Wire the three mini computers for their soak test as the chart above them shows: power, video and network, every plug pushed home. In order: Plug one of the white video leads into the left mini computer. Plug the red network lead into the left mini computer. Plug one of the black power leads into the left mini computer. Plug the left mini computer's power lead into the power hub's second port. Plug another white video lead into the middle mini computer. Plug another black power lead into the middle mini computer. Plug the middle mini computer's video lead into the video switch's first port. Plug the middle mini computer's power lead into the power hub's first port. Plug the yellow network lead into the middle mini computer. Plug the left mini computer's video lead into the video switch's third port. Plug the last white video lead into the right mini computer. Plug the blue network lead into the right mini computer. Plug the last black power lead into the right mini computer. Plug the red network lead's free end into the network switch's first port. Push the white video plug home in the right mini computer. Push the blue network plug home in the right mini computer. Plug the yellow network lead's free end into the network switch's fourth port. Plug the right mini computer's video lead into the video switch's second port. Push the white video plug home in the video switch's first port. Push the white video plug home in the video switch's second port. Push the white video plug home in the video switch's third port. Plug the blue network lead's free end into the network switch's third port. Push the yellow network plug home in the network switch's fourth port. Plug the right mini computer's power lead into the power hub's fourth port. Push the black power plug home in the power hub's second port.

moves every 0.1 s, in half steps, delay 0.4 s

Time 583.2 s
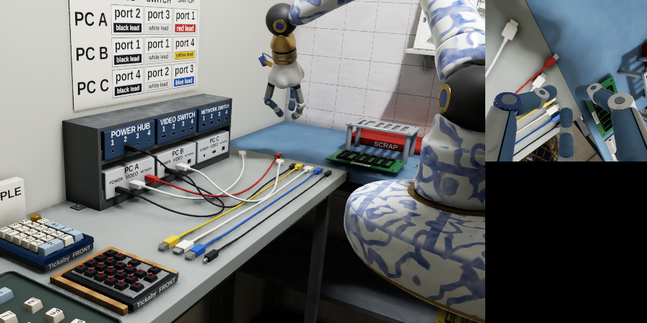C516 R530555563518592534598481500028t500478646i519511647m481511647e584468504

R500502497501498498500
R495510486508490496500
R492524474515480494500
R488548456520474490500
R484568445523470490500
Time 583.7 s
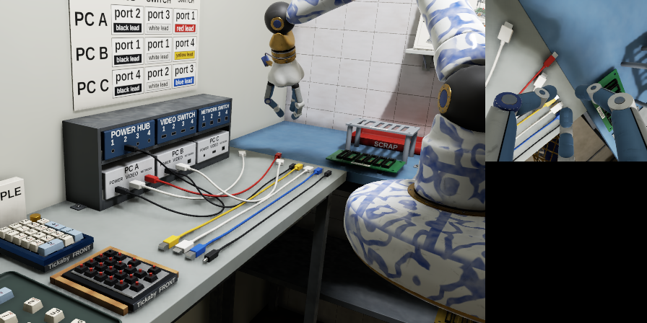C516 R530555563519593532598481497028t500478646i519511647m481511647e584468505

R481578446524470491500e461506498
R485574454525470494500e461516505
R490556473521474496500
R496534489517478498500
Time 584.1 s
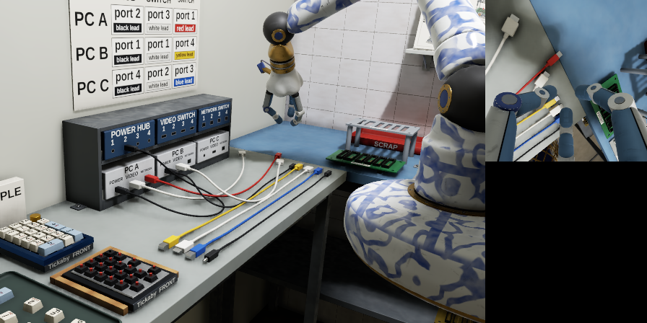C516 R528563556518587545597475508028t500478646i519511647m481511647e580466501

R500516497511486498500
R500506500
hold
hold
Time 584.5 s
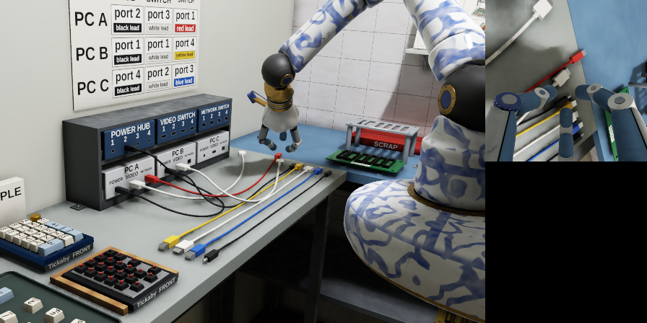C516 R525576549511578562592468523028t500478646i519511647m481511647e573469503

R502510504t500503500i497499500m503498500
R501522508t500505500i495498500m505497500
R500530510500502500500i495497500
R501530508t500501500i498499499m502499499
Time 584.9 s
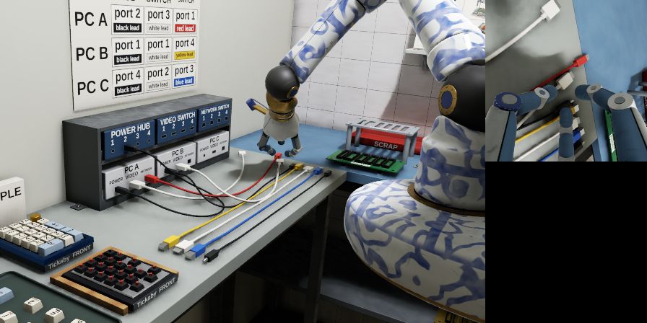C516 R525577549509575565591467526028t500478646i519511647m481511647e573469503

R501526506t500504498i494496497m506496497
R502522504t500502500i499499500m501499500
R500518503t500502499i497498499m503498499
R500516500t500504499i495497498m505497498
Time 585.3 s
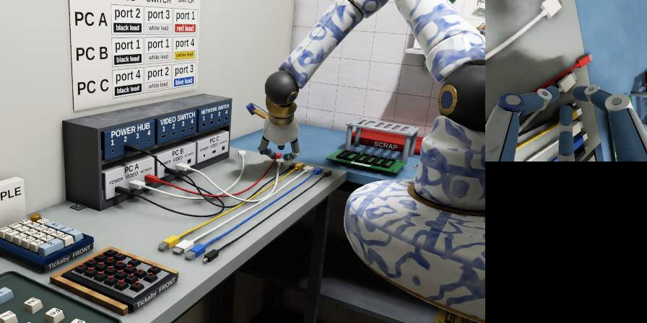C516 R525582551510575565591467525019t500483646i515509647m485509647e571473506

Rt500507497i490494495m510494495
Rt500499501i502501501m497502501
Ri505503503m495503503
Rt500495503m493504504
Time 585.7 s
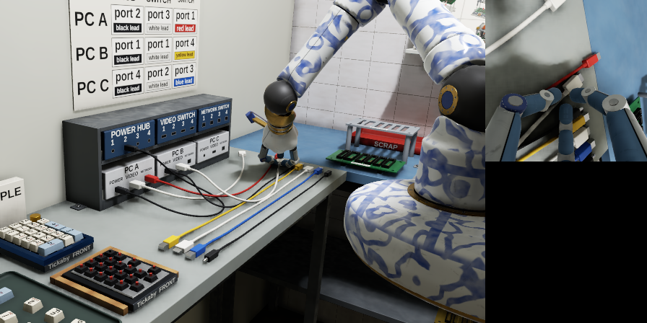C516 R525587552510575565591467525013t500485646i512507646m488507646e570476508

Rt500495503m496502502
R500502500t500495503
R500506500t500495502
Rt500494503m498501501
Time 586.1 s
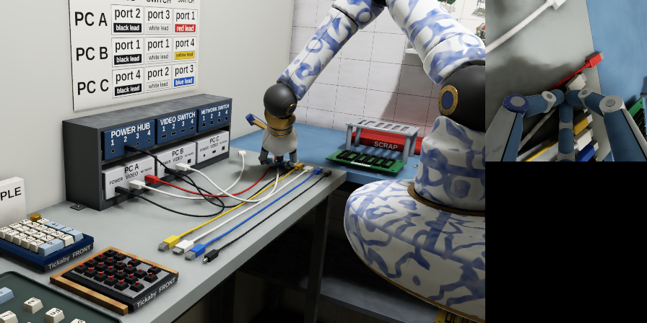C516 R525587551510575565591467525010t500488645i511506646m489507646e570476508

hold
R502506501t500493503m497501501
Rt500492503
Rt500491503
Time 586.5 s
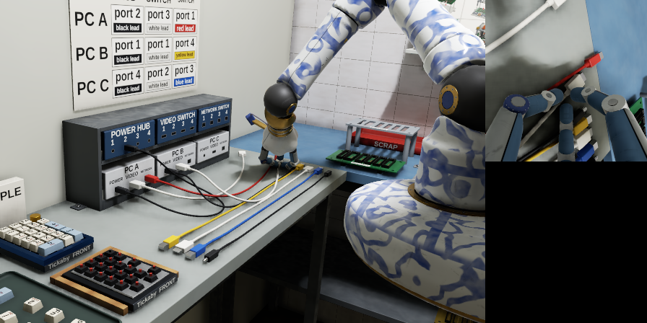C516 R525587551510575565591467524012t500487646i513507647m488508646e570476508

R504506501t500486503i504502500m493503501
R512504501t500482503i506504500m490505501
R517502500t500481503m489505501
R520502497t500483503m491504501
